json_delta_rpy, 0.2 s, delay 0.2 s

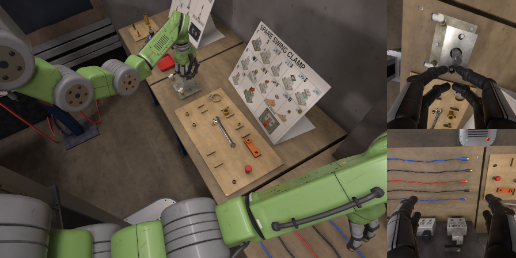R 561 -320 270, 0 0 -100, 0 100 0, 126, tips 18 -74 147, 18 74 147, -18 74 147, -18 -74 147. L 552 423 99, 0 0 -100, 97 24 0, 15, tips 19 15 146, 18 -16 146, -18 -9 144, -18 9 144. Base. Camera 299 -316 817, 15 53 -83, 88 -46 -14

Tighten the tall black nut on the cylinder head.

{"left": {"position": {"x": 1.6, "y": 1.5, "z": -0.1}, "rotation": {"roll": 0.0, "pitch": -0.2, "yaw": 6.6}, "grip": 0.00, "thumb": {"thumb_x": 0.0, "thumb_y": -3.7, "thumb_z": -2.4}, "index": {"index_x": 0.0, "index_y": 5.6, "index_z": -3.3}, "middle": {"middle_x": 0.0, "middle_y": 5.8, "middle_z": -2.7}, "ring": {"ring_x": 0.0, "ring_y": -6.3, "ring_z": -2.7}}}
